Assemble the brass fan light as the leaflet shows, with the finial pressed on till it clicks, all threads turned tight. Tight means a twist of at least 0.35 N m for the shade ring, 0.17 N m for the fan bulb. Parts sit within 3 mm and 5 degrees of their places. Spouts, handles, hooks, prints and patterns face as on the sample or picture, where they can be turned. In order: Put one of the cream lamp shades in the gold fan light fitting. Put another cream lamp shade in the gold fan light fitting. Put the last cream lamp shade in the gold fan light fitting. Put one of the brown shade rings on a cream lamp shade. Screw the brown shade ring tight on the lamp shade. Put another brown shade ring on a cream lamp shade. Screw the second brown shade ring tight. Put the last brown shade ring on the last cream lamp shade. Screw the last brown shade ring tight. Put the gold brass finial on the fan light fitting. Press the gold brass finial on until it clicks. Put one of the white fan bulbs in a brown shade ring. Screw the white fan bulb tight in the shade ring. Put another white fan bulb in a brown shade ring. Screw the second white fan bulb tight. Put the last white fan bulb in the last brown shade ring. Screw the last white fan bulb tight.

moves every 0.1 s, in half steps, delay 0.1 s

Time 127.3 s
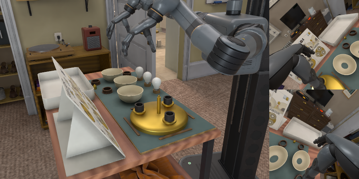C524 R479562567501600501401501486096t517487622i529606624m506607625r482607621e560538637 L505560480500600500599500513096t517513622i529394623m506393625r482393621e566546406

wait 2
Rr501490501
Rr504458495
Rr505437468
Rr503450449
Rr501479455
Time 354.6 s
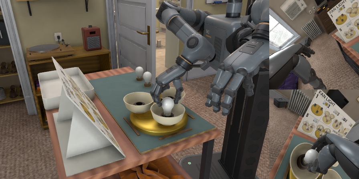C524 R528597437500600500401500487046t515515623i526577624m506577624r486543556e538529529 L557559368500600500588500548096t517513622i529394623m506393625r482393621e639574399

R500500500500444500500t501498500i500503500r500499505
R500500502500422500500r500499506e464494558
R499500504500406500500m500501500r500499505
R502500502500398500500r500499505
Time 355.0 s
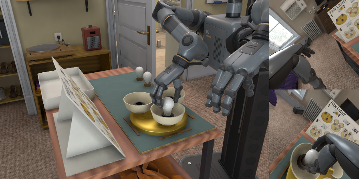C524 R528597437499600500417500445051t516512623i527580624m506580624r487542561e531529540 L557559368500600500588500548096t517513622i529394623m506393625r482393621e639574399

R502500500500396500500r500499504e470516557
R500500500498404500500e484502540
R500500500498414500500r500500502
R500498500498420500500r500500501
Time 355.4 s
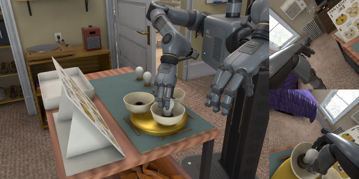C524 R528597437499600500474500403052t516512623i527580624m506581624r487540566e527531549 L557560368500600500588500548096t517513622i529394623m506393625r482393621e639574399

R498498500500422498500
R498500500500422500500e496552479
R500500500500416500500
R500500500500406500500
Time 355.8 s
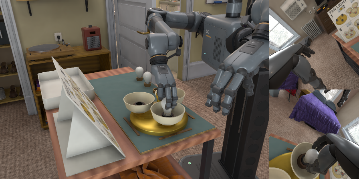C524 R528597437500600500531500405052t516512623i527580624m506581624r487540567e526542546 L557559368500600500588500548096t517513622i529394623m506393625r482393621e639574399

R502500500500408500500
R502502500500428500500e539516428
R502502500500454502500
R500498502500478502500
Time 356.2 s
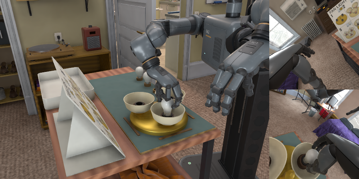C524 R528597436501600500578499438052t516512623i527580624m506581624r487540567e533548532 L557560368500600500588500548096t517513622i529394623m506393625r482393621e639574399

R500498502
hold
hold
hold
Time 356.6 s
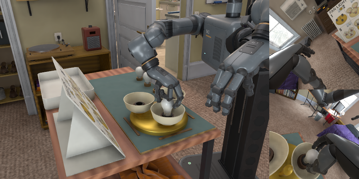C524 R528597437500600500582499443052t516512623i527580624m506581624r487540567e533548531 L557560368500600500588500548096t517513622i529394623m506393625r482393621e639574399

hold
Re500518500 Le500500500
Rt501505500i500496500m500496500
R500500500500504500500t501510500i499490500m500490500
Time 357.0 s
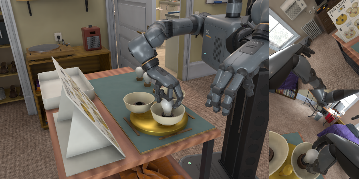C524 R528597437500600500582500443052t516512623i527580624m506581624r487540567e533550531 L557560368500600500588500548096t517513622i529394623m506393625r482393621e639574399

R500498500500506500500t500512500i499488500m500488500
R500500502500508500500t500501500i500501500m500501500
R498500502500516500500t501508499i500499500m500500499r500500498
R498502502500534500500t502515497i500495499m500496498r500500497
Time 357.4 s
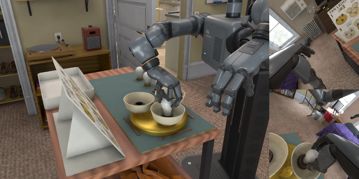C524 R528597437500600500579500438042t516517624i526576625m506576625r487540567e532550534 L557560368500600500588500548096t517513622i529394623m506393625r482393621e639574399

R500500500500554500500t502517497i499492499m500493498r500500497
R500500500500574500500t501518497i499489499m500490498r500500497e468470567
R500500500500586500500t501517497i499489498r500500497e473464564
R500500500500588500500r500500497
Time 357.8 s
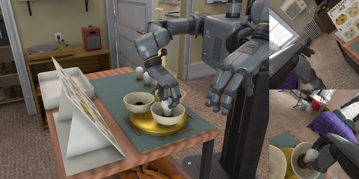C524 R528597437499600500544501410039t517520623i526576625m506575624r487541563e526546546 L557560368500600500588500548096t517513622i529394623m506393625r482393621e639574399

R500502500498582500500r500500497
R500502500498580500500e505436515
R498500500500584498500r500501497
R498500500500586498500
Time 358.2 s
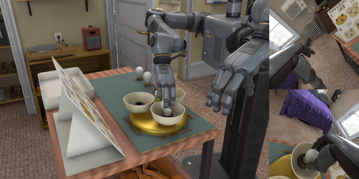C524 R528597437499600500485500401039t517520623i526575625m506575625r487541559e526534549 L557560368500600500588500548096t517513622i529394623m506393625r482393621e639574399

R498502500500594498500
R498502500498602500500t502518496r500501499e525486448
R498500500500606500500
R498500500500606500500e544492423
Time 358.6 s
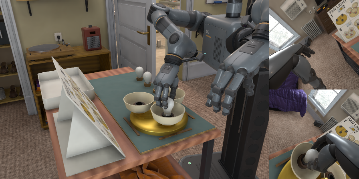C524 R528597437500600500424500435039t517519623i526575624m506574625r487542557e531531540 L557559368500600500588500548096t517513622i529394623m506393625r482393621e639574399

R498500500500586500500
R498500500500560500500
R498500502500532500500
R498500502500512500500
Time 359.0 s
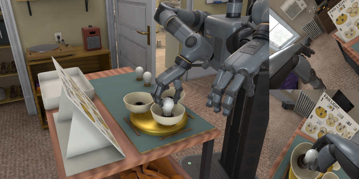C524 R528597437500600500401500485039t517519623i526575624m506574624r486542557e537531529 L557560368500600500588500548096t517513622i529394623m506393625r482393621e639574399

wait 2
Rt501512498i500495499m500496499
R500502500500498500500t500502500i500499500m500499500
Rt500499500i500501500m500501500
R500502500500496500500t500499500i500502500m500502500
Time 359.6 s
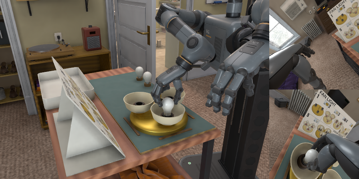C524 R528597437500600500401500487041t517517624i526575624m506575625r486542557e538532529 L557560368500600500588500548096t517513622i529394623m506393625r482393621e639574399

R500502500500492500500t500499500i500502500m500502500
R500502502500484500500t500498500i500503500m500503500
R500500502500460500500t500495500i500504500m500505500r500499503
R500500502500436500500r500499505e467496553
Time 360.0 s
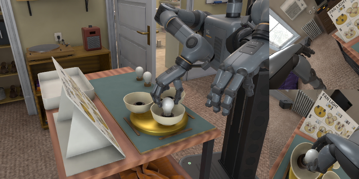C524 R528597437499600500404500472048t517514624i526579624m506578625r487542557e535531532 L557560368500600500588500548096t517513622i529394623m506393625r482393621e639574399

R500500502500416500500t500498500r500499505e463498564
R500500500498402500500r500499506
R502500500498398498500r500499505e467512565
R500498500500398500500
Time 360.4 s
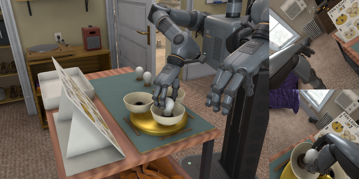C524 R528598437500600501443500418052t517512624i527580624m506581625r487540565e528532546 L557559368500600500588500548096t517513622i529394623m506393625r482393621e639574399

R500498500500406500500e490498533
R500498500498416500500r500500501
R500496498498422500500
R498498500500422500500e496544491
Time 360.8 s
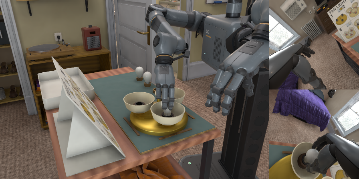C524 R528598437499600500503500400052t517512624i527580624m506581625r487540567e526535549 L557560368500600500588500548096t517513622i529394623m506393625r482393621e639574399

R498500500500420500500
R500500500500412500500
R502500500500404500500
R502500500500418500500e537526426
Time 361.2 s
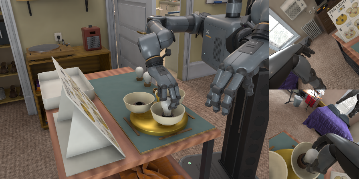C524 R528597437500600500562500422052t517512624i527581624m506581625r487540567e528548540 L557559368500600500588500548096t517513622i529394623m506393625r482393621e639574399

R502502500500442500500
R500500500500468502500e524490462
R500498502
R500498502502498500500
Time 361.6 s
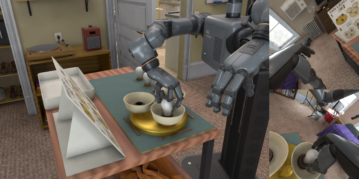C524 R528597437500600500582500442052t517512624i527581624m506581625r487540567e533547532 L557560368500600500588500548096t517513622i529394623m506393625r482393621e639574399

hold
R500500500500500500500
hold
hold
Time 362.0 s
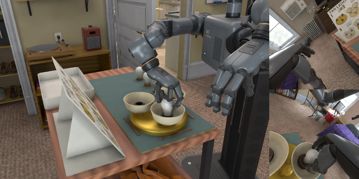C524 R528597437500600500582500442052t517512624i527581624m506581625r487540567e533547531 L557560368500600500588500548096t517513622i529394623m506393625r482393621e639574399

hold
Re498512500
Re502520498
Rt500502500i500498500m500498500e500524498 Le502500500
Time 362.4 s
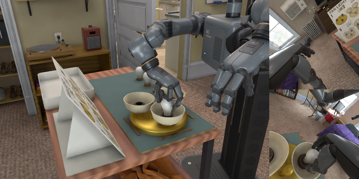C524 R528597437500600500582500442052t517512624i527581624m506581625r487540567e533549531 L557560368500600500588500548096t517513622i529394623m506393625r482393621e639574399

R498500500500502500500t500508500i499493500m500493500
R498500500500504500500t500512500i499488500m500488500
R500500500500506502500t500511500i499490500m500489500
R500500502500510502500t500503499i500499500m500499499
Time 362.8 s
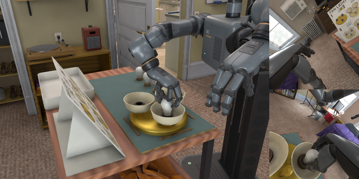C524 R528597436500600500580500440041t517517624i526574625m506574626r487540567e533551532 L557560368500600500588500548096t517513622i529394623m506393625r482393621e639574399

R496500501500526500500t501511498i500497499m500497498r500500497e480492531
R496502501500544500500t502518496i500494498m500494497
R498500502500566500500i499492498r500500497
R500500502500584500500t501518496i499489498m500490497r500500497
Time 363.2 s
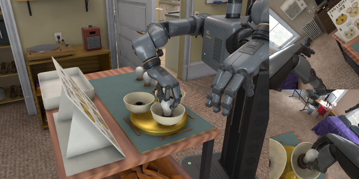C524 R528598437499600500558501419040t518519623i526576624m506575625r487540564e528549541 L557560368500600500588500548096t517513622i529394623m506393625r482393621e639574399

R500500502498588500500r500500497e476464559
R500500500498586500500r500500497
R498500500498584500500r500500497e500440520
R498500500500584498500
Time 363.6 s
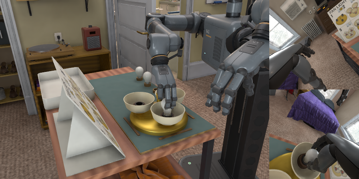C524 R528598437499600500498500400039t518519623i526575624m506575624r487540560e525539550 L557560368500600500588500548096t517513622i529394623m506393625r482393621e639574399

R498500500500584498500r500501498
R498500500500590500500
R498500500500598500500e521482455
R498500500500604500500t500518497r500501499
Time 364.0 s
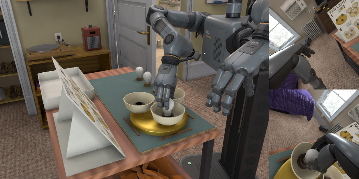C524 R528598437500600501437501422039t518519623i526575624m506574624r487541558e528534545 L557559368500600500588500548096t517513622i529394623m506393625r482393621e639574399

R498500500500608500500
R498500500500596500500e543496427
R498500502500570500500
R500500502500542502500t502520496m500492498r500501499
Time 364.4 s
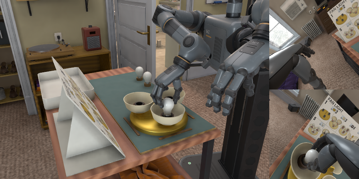C524 R528597436500600500402500479039t516518624i526574624m506574624r487542557e536533531 L557560368500600500588500548096t517513622i529394623m506393625r482393621e639574399

R500500502500518500500
R500498502500504500500
hold
hold
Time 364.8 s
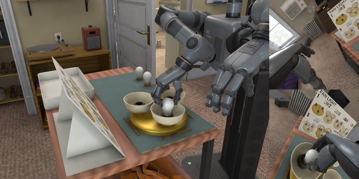C524 R528597436500600500401500487040t516518624i526574624m506574624r486543556e537533529 L557560368500600500588500548096t517513622i529394623m506393625r482393621e639574399

R500500502t501511498i500495499m500496499
Rt500501500i500499500m500499500
R500500502500498500500t500499500i500501500m500501500
R500500500500496500500t500499500i500502500m500502500
R500502500500492500500t500499500i500502500m500502500
R500502500500484500500t500498500i500503500m500503500
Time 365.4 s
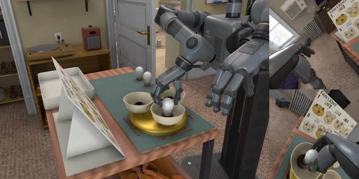C524 R528598436500600500401500484044t517515624i526576625m506576625r486543556e536533530 L557560368500600500588500548096t517513622i529394623m506393625r482393621e639574399

R500500502500462500500t500495500i500504500m500505500r500499503
R500500502500436500500t500496500i500504500r500499505
R500500502500416500500t500498500r500499505e463498566
R502500502498404500500t500501500r500499505
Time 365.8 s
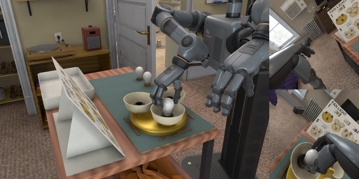C524 R528598437500600501417500445053t517511624i527580625m506581625r487542561e531533539 L557560368500600500588500548096t517513622i529394623m506393625r482393621e639574399

R502500502498398500500r500499505e469508565
R500500500500398500500r500499504
R500498500500406500500e490498533
R500498500498416500500
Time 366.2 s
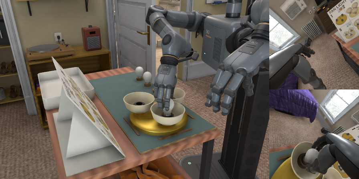C524 R528598437500600501475501403052t517512624i527581625m506581625r487540566e526534549 L557560368500600500588500548096t517513622i529394623m506393625r482393621e639574399

R500498500498420500500r500500501
R498498500500422500500e496544487
R498500500500420500500e504546470
R500500500500414500500
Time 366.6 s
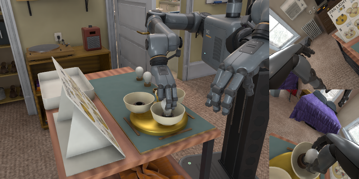C524 R528598437500600500532500405052t517512624i527581625m506581625r487540567e526542547 L557559368500600500588500548096t517513622i529394623m506393625r482393621e639574399

R502500500500406500500
R502500500500418500500
R502500500500440500500e537504434 Le500500500
R502500500500466502500
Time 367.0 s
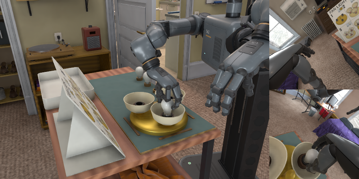C524 R528598437501600500578499438052t517512624i527581625m506581625r487540567e532549533 L557560368500600500588500548096t517513622i529394623m506393625r482393621e639574399

hold
hold
R498500502
hold
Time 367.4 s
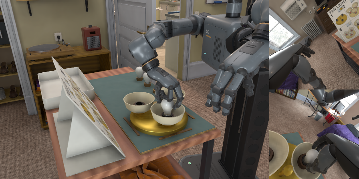C524 R528598437500600499582500442052t517512624i527581625m506581625r487540567e533549531 L557559368500600500588500548096t517513622i529394623m506393625r482393621e639574399

hold
Re503512496
Rt500502500i500498500m500498500e503524496
R500500502500502500500t500507500i499493500m500493500e500520500 Le502500500
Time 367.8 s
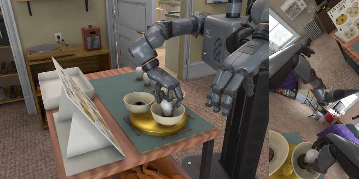C524 R528598437500600500582500442051t517513624i527580625m506580625r487540567e533549531 L557560368500600500588500548096t517513622i529394623m506393625r482393621e639574399

R498498502500504500500t500512500i499488500m500488500e497516506
R500500502500506500500t500511500i499490500m500489500e495504507
R498500502500510500500t500504499i500499500m500499499r500500499
R496500501500526500500t501511498i500497499m500497498r500500497
